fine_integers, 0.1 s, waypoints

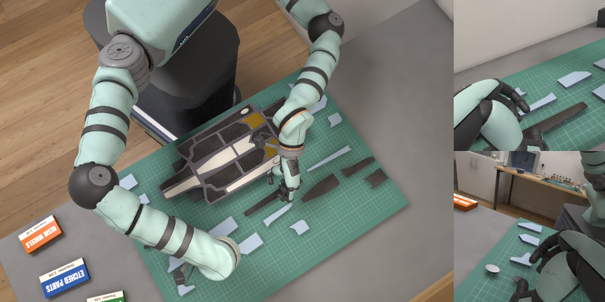R 434 -474 56, -24 -44 -87, -91 42 4, 16, tips 14 19 90, 14 59 92, 5 36 62. L 572 -215 56, -16 -47 -87, -95 33 0, 14, tips 14 -20 90, 14 -58 92, 5 -37 62. Base. Camera 584 -419 1016, -17 21 -96, 78 62 0
43377,-47361,5621,14512,-22286,3335,1602,1364,1914,9027,1396,5911,9158,548,3642,6221,57175,-21494,5635,15604,-21890,4132,1440,1372,-2045,9044,1402,-5824,9191,548,-3667,6187,0,0,0

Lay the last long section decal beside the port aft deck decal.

43549,-47824,4009,14516,-22282,3313,1690,1359,1922,9027,1398,5927,9231,550,3642,6158,58113,-21780,4037,15686,-21914,4377,1396,1381,-2075,9044,1423,-5812,9192,549,-3667,6197,7,20,4
